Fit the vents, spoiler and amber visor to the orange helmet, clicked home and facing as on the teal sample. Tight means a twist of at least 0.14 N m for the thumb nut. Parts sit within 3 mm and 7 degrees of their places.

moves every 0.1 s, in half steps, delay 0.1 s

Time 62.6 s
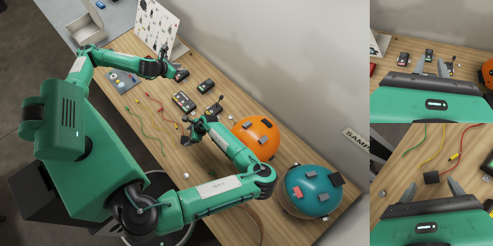C563 R465791374446584506512500599083e534709294 L467732441560565547562500422033e352713454

R486536499
R483540497
R483534497
R487526498
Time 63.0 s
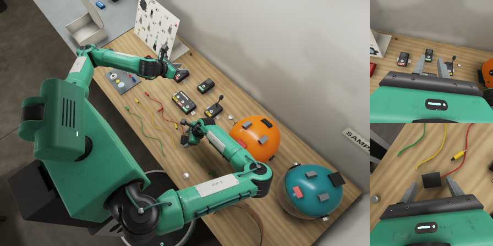C563 R462800373446584506512500599078e532713296 L467732441560565547562500422033e352713454

R492518500
R494510499
hold
R499500496
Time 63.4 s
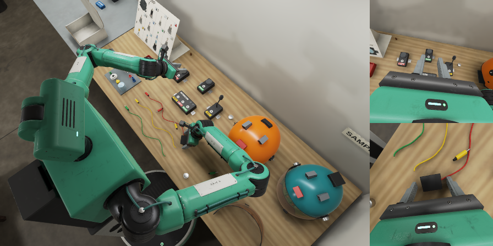C563 R460803374446584506512500599078e530716298 L467732441560565547562500422033e352713454

R499498496500500500460
R500498498500500500460
R500498498500500500460
R500498498502500500460
R500498498502500500490
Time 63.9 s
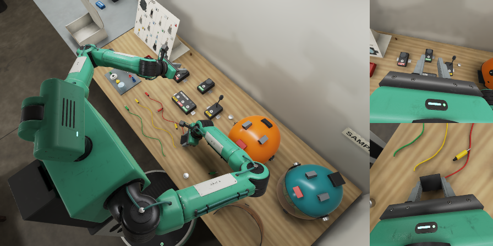C563 R460803374446584506512500599050e530716298 L467732441560565547562500422033e352713454

R499498496500500500490
R499498496500500500490
R500498498
hold
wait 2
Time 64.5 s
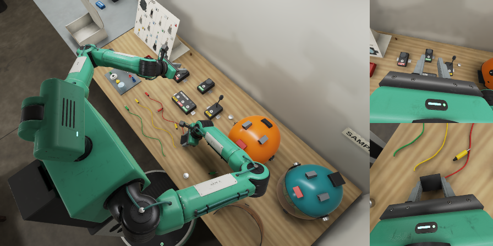C563 R460803374446584507512500599050e530716297 L467732441560565547562500422033e352713454

R500492498
R500482498500502500500
R504466501500506498500
R512454508499512496500
R523440516497524493500
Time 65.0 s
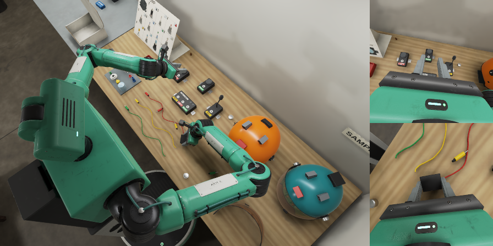C563 R460800374447584508514500599050e531714297 L467732441560565547562500422033e352713454

R537428522496536489500e520432500
R551420525495546487500e522418498
R564418525493554485500
R575416521493556483500
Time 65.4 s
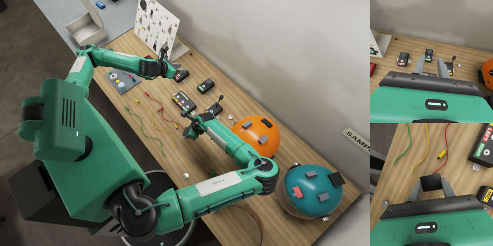C563 R468785379456588517538501593050e535700296 L467732441560565547562500422033e352713454

R582414515493556483500
R587414508495554485500
R592414501495552487500
R595416495493550487500
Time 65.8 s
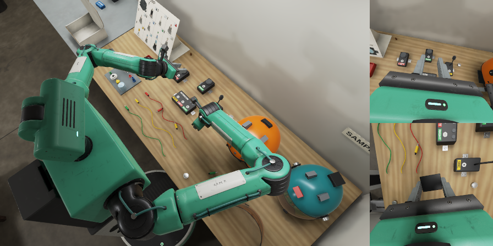C563 R485767383476593527572498570050e539682292 L467732441560565547562500422033e352713454

R596420490494550489500e506434464
R595422486496548489500
R597422484496546491500
R596424480494546491500
